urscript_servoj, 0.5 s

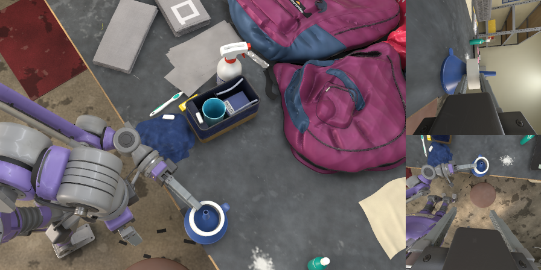R joints 44 0 69 6 84 -44, 293 -449 1168, 0 0 -100, 0 -100 0, 80. L joints -41 52 136 76 34 4, 445 -439 871, 25 -95 -18, 5 -17 98, 28. Torso joints 282. Camera 330 -657 1925, 21 32 -92, 84 -55 -1
servoj([0.7623, -0.0074, 1.2092, 0.0977, 1.4687, -0.7669]) # right
rq_move(0) # right
servoj([-0.7179, 0.9153, 2.3787, 1.3181, 0.5857, 0.0776]) # left
rq_move(166) # left
set_torso([0.282])

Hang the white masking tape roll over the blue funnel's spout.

servoj([0.7624, -0.0061, 1.2092, 0.0978, 1.4691, -0.7669]) # right
servoj([-0.7180, 0.9162, 2.3779, 1.3178, 0.5859, 0.0780]) # left
rq_move(118) # left
